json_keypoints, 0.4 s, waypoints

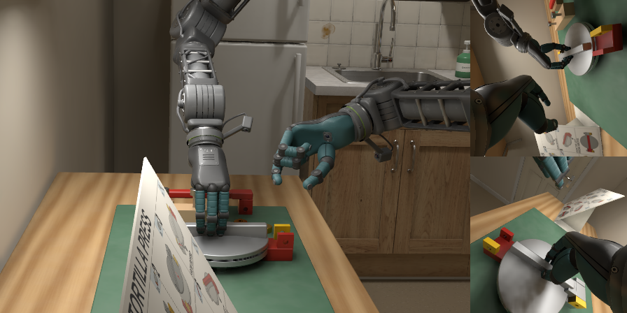R 308 28 65, -1 1 -100, 27 96 0, 13, tips 16 34 124, 22 62 125, 4 62 125, -12 61 121. L 242 178 186, 63 62 -46, -70 72 1, 20, tips 15 -23 124, 15 -71 125, 7 -44 74, -10 -40 66. Base. Camera 742 1114 496, -38 -89 -25, -92 38 4
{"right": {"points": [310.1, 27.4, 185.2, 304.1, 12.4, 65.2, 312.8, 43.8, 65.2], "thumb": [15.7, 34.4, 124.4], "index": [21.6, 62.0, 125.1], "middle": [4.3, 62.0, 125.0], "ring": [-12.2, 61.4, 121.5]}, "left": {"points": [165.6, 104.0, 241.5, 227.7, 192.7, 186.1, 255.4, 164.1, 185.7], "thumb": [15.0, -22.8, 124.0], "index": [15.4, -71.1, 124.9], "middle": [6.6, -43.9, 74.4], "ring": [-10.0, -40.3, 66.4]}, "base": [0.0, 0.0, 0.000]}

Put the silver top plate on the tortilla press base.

{"right": {"points": [310.2, 27.5, 185.2, 305.8, 18.5, 65.2, 311.1, 37.8, 65.2], "thumb": [15.3, 58.2, 115.0], "index": [20.1, 47.9, 120.3], "middle": [4.1, 56.0, 121.7], "ring": [-12.5, 58.5, 120.1]}, "left": {"points": [165.6, 104.5, 240.9, 227.8, 192.9, 185.2, 255.1, 164.8, 184.8], "thumb": [15.1, -22.5, 124.1], "index": [15.4, -71.3, 124.9], "middle": [6.6, -43.9, 74.7], "ring": [-10.0, -40.3, 66.2]}, "base": [0.1, 0.1, 0.000]}
